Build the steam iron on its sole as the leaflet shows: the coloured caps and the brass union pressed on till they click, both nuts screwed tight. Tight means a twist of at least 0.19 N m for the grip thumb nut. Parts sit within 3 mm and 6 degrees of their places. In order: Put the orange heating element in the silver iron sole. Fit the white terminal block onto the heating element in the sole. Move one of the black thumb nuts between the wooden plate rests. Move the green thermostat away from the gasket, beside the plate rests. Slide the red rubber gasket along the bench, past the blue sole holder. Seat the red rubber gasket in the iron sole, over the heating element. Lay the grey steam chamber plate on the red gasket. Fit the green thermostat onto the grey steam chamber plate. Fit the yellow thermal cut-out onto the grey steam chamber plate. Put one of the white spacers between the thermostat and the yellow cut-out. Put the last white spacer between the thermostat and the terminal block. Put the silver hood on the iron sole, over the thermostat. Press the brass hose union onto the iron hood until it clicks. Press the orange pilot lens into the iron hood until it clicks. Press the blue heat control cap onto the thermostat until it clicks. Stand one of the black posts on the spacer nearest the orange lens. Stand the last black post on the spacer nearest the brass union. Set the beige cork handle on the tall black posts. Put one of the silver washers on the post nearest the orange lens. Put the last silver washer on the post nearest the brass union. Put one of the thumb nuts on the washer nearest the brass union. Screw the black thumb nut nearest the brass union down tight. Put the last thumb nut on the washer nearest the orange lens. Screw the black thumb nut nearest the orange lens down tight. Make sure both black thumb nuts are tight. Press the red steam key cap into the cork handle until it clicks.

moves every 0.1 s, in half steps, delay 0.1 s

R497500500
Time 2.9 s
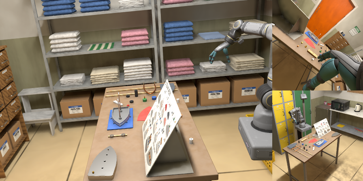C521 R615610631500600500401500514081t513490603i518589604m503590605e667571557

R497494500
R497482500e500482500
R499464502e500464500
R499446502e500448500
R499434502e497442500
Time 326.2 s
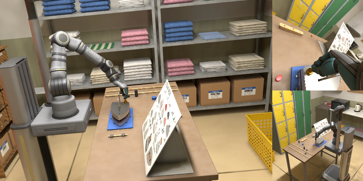C521 R472653634505600501570497429000t514537604i521542605m505540605e393558629

Rt500507498m500495498
Rt500508497i498494498
Rt500509497m500495497
Rt500510497m499495497
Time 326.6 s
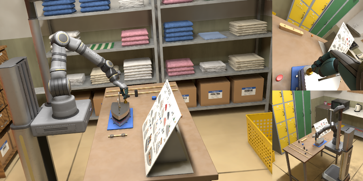C521 R472653634505600501570497429000t514537603i521542605m505539605e393558629

Rt500511496i497493497m499494496
R501508496
R501512496t500512494i497492496m498494496
Rt501513494i497491496m498493496
Rt501514494
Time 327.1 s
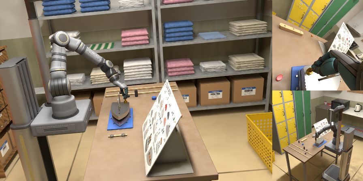C521 R472653634505600501570497429000t514538603i521542605m506539605e393558629

R502512494t501513494i496491496
Rt502513494i496490496m501496497
Rt502513494
Rt502514493i496489495m500496497
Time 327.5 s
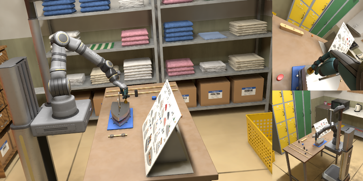C521 R472654635505600501570497429000t513542602i521542605m504534602e393558629

Rt502514493
Rt502515493m500496498
Rt502515492i495492496
Rt502516491i495491496m499496498
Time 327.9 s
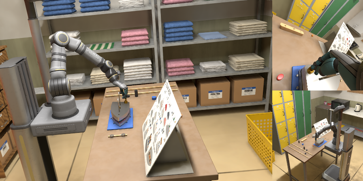C521 R472654635505600501570497429000t513543601i521538604m504532601e393558629

Rt503516490i495490495m499496497
Rt503516491
R503506490t504513493i498490495m500499499
R504494493t502510495i498493496m500500501
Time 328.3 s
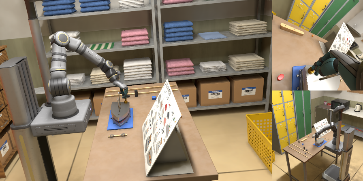C521 R472654635505600501570497429000t512543601i519539604m504531600e393558629

R504486493t502509496i498494497m500501501
R502486491t502499500i500502500m501510504
Rt500484503i501514502m502521505
Rt500477503i501517501m503527505
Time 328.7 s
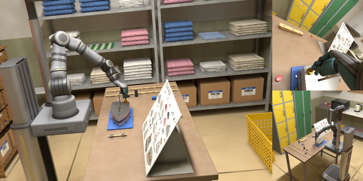C521 R472653634505600501570497428000t513543601i520539604m504532600e393558628

R501498498t500475504i500516501m502522505
Ri499511500m500516503
hold
Rm499504500
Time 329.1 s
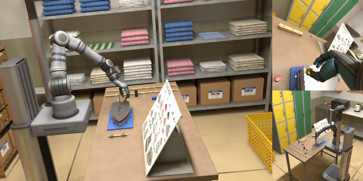C521 R472652634505600501570497429021t513522604i520557606m506555605e393557628

hold
hold
R501504498
R501516498
R500530497
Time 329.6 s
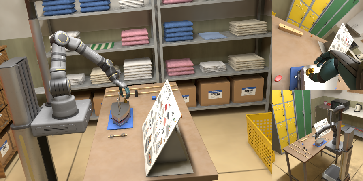C521 R472652634505600501570497429030t513518605i520561606m505560605e393557628

R500536497
R500534497
R500524497
hold
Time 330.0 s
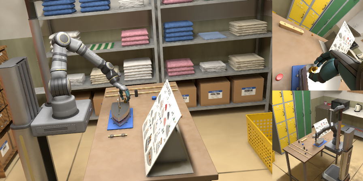C521 R472657634505600501570497429030t513518605i520561606m505560605e393560631

hold
Rt500505500i500495500m500497500
Rt500506500i500494500m500496500
Rt499506500i500494500m500496500
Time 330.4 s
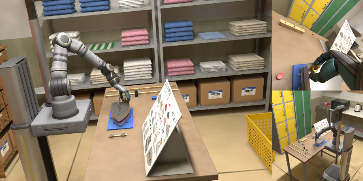C521 R472659634505600501570497429028t513519605i520560606m505560605e394560632

Rt499505500i500494500m500496500
Rt500504500i500494500m500496500
Rt500500499i500499500m500496501
Rm500496500
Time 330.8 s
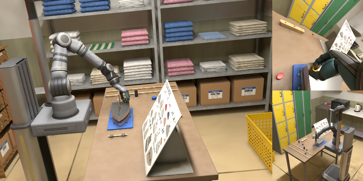C521 R472659634505600501570497429018t513524605i520554606m505555605e394560632

Rm500495500
Rt500504500i500495499m500499499
Rt501509498i500493498m500498498
Ri500495499
R501496498t501509498i499495499
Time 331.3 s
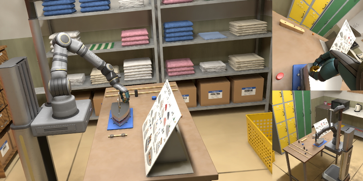C521 R472659634505600501570497429015t512524604i521552606m505552605e394560632

R501492498
Ri499494498m500497499
Ri499494498
Rt501509498
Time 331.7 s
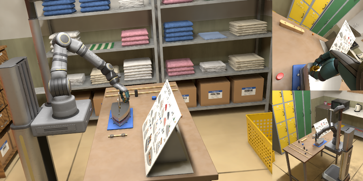C521 R472658634505600501570497429015t512525604i521552606m505552605e393560632

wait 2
R501502498
R501506498t501507498i499495498m500498499
Rt500502500i500498500m500499500
Rt500499500i500501500m500501500
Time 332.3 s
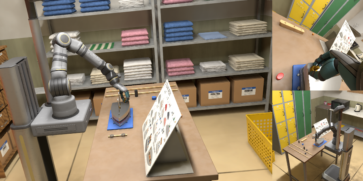C521 R472658634505600501570497429015t512525605i521552606m505552605e394560632

Rt500499500i500501500
Rt500498500i500502500m500502500
Rt500498500i500502500m500503500
Rt500495500i500507500m500506500
hold
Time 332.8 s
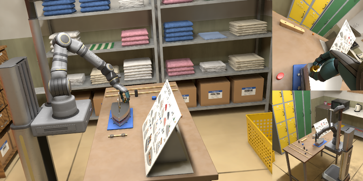C521 R472659634505600501570497429021t512522605i521555606m505555605e394561633

Ri499505499
hold
Rt501500500i499500500m500501500
hold
hold
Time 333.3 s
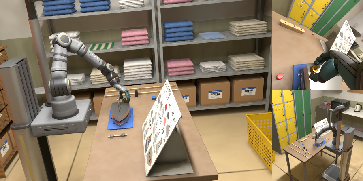C521 R472659634505600501570497429029t513518605i520560606m506560605e394561633

hold
R501470498
R503436497
R511400493500496500500
R527388486500492500500
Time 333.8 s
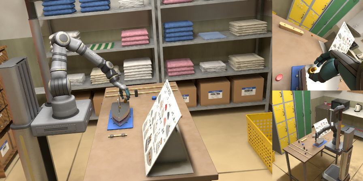C521 R472653634505600501570497429029t513518605i520560606m506560605e393559630

R562416471499488502500
R594458457499484502500
R621498448499480502500
R632522444499476502500
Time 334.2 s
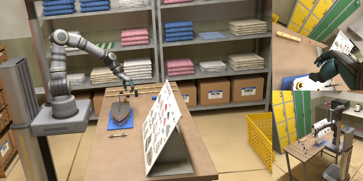C521 R482641630504600501575497434029t513518605i520560606m506560605e395554620

R637536441499474502500
R637542438500472503500
R637544438502472501500
R637544438502472501500
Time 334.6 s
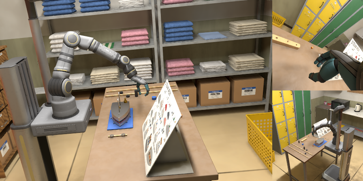C521 R500645623502600500582498443029t513518605i520560606m506560605e409559625

R636544440500474500500
R636544440500474500500
R636544440500474500500
R634544441502474501500
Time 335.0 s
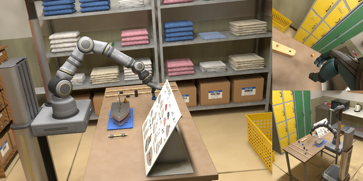C521 R522652613501600500590499456029t513518605i520560606m506560605e428567621

R633544443502474501500
R623542445503476500500
R594544457501480498500
R563542469
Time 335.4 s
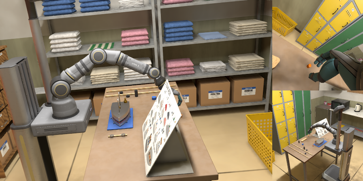C521 R543659605499600499595501469029t513518605i520560606m506560605e445581609

R531532485501492498500
R514518493
hold
R501502498501500498500
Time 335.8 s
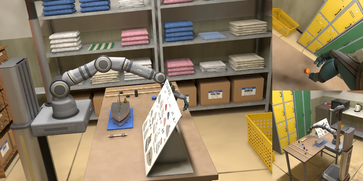C521 R551664601499600500597501475029t513518605i520560606m506560605e451590604

hold
hold
hold
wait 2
R502520501
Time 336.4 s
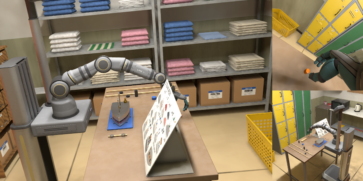C521 R551665601500600500597500474029t513518605i520560606m506560605e451590604

R503540503
R503556503
R503554503
R500540500
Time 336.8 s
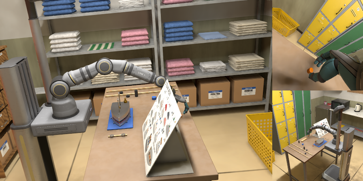C521 R551669602500600500597500474029t513518605i520560606m506560605e452594604

R500522500
hold
Rt500504500i500496500m500498500
Rt500506500i500494500m500495500
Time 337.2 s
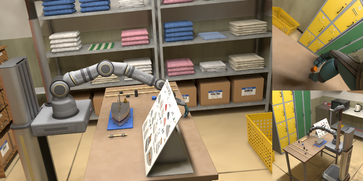C521 R551675602500600500597500474029t513518605i520560606m506560605e453597604

Ri500494500
Rt500505500i500493500m500495500
Rt500504500i500493500m500495500
Rt500505499i500493499m500495500
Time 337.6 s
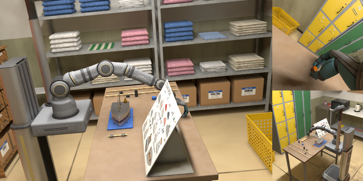C521 R551675602500600500597500474016t513525605i520552606m505554605e453597604

Rt499505500i500493499m500495500
Rt499500500i500498500m500495500
Rm500495500
Rt501505498i499497499m500499499
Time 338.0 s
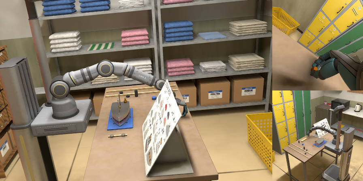C521 R551674602500600500597500474010t512526605i520548606m506549606e453597604

Rt501508498
Rt501507498
hold
Rt501505499
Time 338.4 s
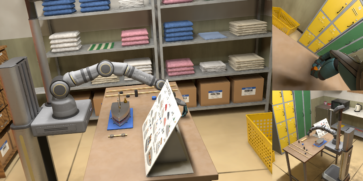C521 R551675602500600500597500474009t512527604i520547606m506550605e453597604

Rt501504499m500498499
hold
hold
R498474499
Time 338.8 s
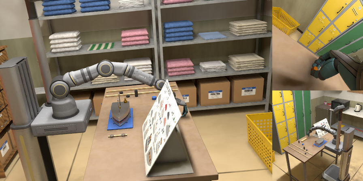C521 R551675602500600500597500474009t513527604i520547606m506550605e453597604

R498448499
R500418500t501505499
R500404500
R501410498
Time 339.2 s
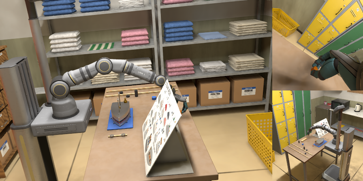C521 R551666602500600500597500474009t513527604i520547606m506550605e452593604

R500428497
R498454499
Rt501506499
hold
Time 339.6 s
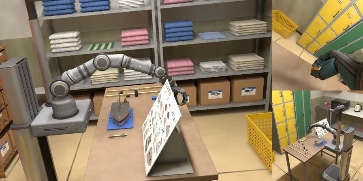C521 R551656602500600500597500474009t513527605i520547606m506550605e450587604

Ri499496498
hold
hold
B500503500
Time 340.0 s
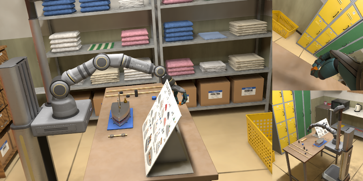C521 R551655602500600500597500474009t513527605i520547605m506550605e450587604

B499511500
B498524500
B497536500
B496547500
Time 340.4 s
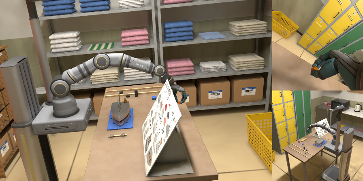C521 R551655608500600500597500474009t513527605i520547605m506550605e449587608

B495555500
B495561500
B495565500
B494566500
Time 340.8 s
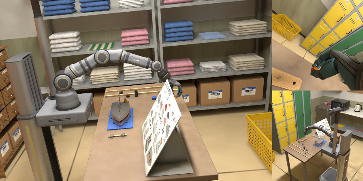C521 R549655632500600500597500475009t513527605i520547605m506550605e447587631

B494564500
B495559500
B496552500
R501500496i500497499 B496543500
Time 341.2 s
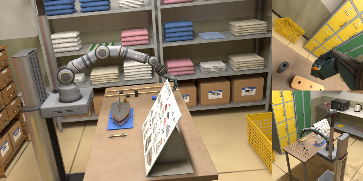C521 R546655659500600500597500474009t513527605i520547605m506550605e445587658

B497533500
B498521500
hold
hold
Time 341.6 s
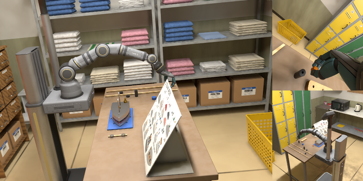C521 R545655671500600500597500474008t513528605i521547605m506550605e444587672

R497498492 B500500500
R479492482500498500500
R456486462500496500500
R431476433500494500500
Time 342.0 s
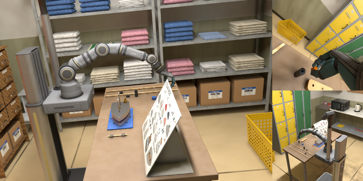C521 R544655670500600500597500475008t513528605i521547605m506550605e443586672

R411472413500492500500
R399468406500490500500
R393468404500490500500
R391468399502490501500
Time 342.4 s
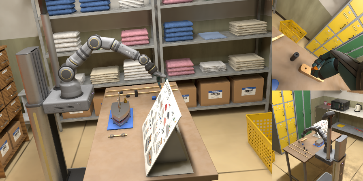C521 R530651657501600500598499479008t513528605i521547605m506550605e435572666

R391468399500490503500
R393466398500490503500
R393466401499490502500
R394466399500490500500
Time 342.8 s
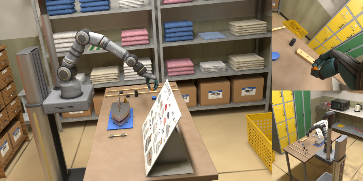C521 R513646641500600500599500484008t513528605i521547605m506550605e422560655

R394468399500490500500
R393468398502490501500
R394468399500490503500
R394466399500490503500
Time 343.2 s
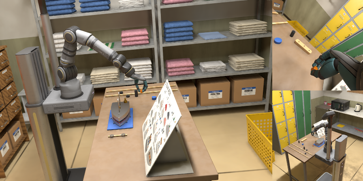C521 R496641625501600500599499489008t513528605i521547605m506550605e407555647

R394466399502490501500
R394466399500490500500
R396472401500490500500
R402490406500492500500
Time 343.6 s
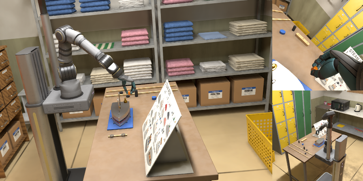C521 R479635609500600500600500495008t513528605i521547605m506550605e396552645

R412518415502492501500
R438556440
R465584465
R485588484500498500500
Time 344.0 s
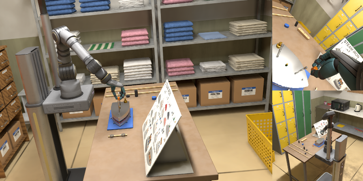C521 R467637597500600500600500499008t513528605i521547605m506550605e392552642

R494576495
R497550500
hold
R502508501
